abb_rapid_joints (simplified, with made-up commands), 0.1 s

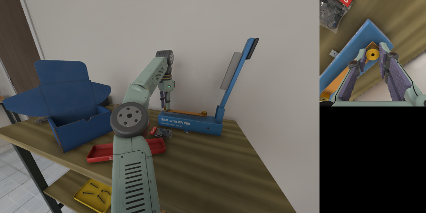R joints -33 124 82 42 70 114 -140, 819 68 1183, 9 -4 -100, 84 55 5, 24. Torso joints 617. Base. Camera 248 15 1387, 93 15 -35, 16 -99 0
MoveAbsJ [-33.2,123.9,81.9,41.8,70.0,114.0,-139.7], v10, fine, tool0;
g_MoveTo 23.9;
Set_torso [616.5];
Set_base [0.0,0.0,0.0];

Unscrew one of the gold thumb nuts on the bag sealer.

MoveAbsJ [-32.5,124.1,82.3,40.7,70.1,114.2,-162.9], v50, fine, tool0;
g_MoveTo 34.1;
Set_torso [614.4];
Set_base [-0.1,0.1,0.0];
